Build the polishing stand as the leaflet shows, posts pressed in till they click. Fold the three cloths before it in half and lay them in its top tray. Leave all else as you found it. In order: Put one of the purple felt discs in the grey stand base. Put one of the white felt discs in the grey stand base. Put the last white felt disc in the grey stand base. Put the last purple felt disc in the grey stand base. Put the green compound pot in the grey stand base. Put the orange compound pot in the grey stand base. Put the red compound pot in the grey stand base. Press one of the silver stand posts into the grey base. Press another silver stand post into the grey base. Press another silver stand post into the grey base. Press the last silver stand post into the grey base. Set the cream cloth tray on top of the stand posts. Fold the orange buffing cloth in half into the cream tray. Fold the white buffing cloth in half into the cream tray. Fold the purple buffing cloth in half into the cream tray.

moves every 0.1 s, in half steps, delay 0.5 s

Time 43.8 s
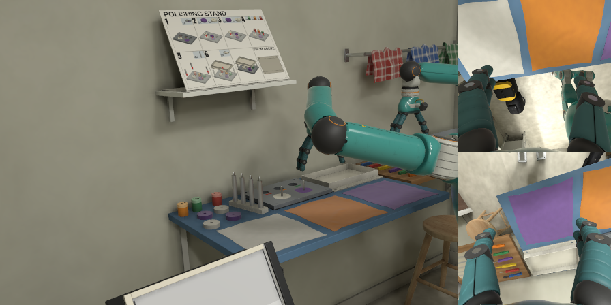C512 R656582649500600500405500468126t500425646i512574647m488574647e728538658 L566586595499600500595501532126t500575645i512426647m488426647e557552524

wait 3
L501502502500496500500
L503504501500494500500
L503506503499492498500
L503506503499492498500
L504506505499490498500e496508508
L504508505499486498500
L504510507500484500500
L506510506500482500500e496508508
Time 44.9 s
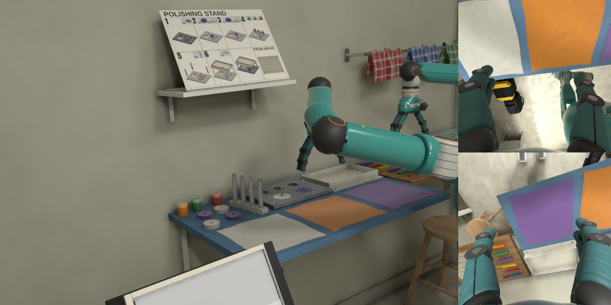C512 R656582649500600500405500468126t500425646i512574647m488574647e728538658 L566587595500600500594501535126t500575645i512426647m488426647e556552524

L506510506499482498500e495512510
L505512509499480498500e497508510
L507514508497478499500e497504510
L510512509497476499500e498502511
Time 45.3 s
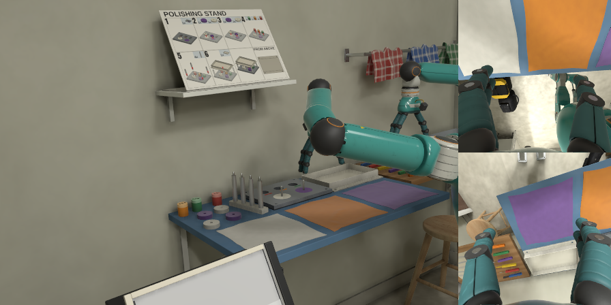C512 R656582649500600500405500468126t500425646i512574647m488574647e728538658 L567588596501600499590499544126t500575645i512426647m488426647e556553525

L508510512498474501500e496506512
L508512510498472501500e496506514
L508510512498472501500e498502511
L508512512498470501500e498500513
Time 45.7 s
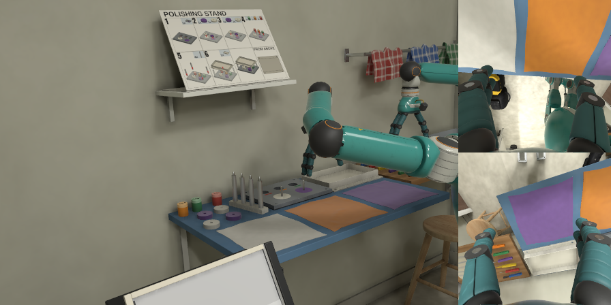C512 R656582649500600500405500468126t500425646i512574647m488574647e728538659 L568591598501600499583499556126t500575645i512426647m488426647e555554527

L508512510498468501500e498502513
L506510511499466503500e498500513
L506510511497464503500e499498515
L506508511497462503500e499496515
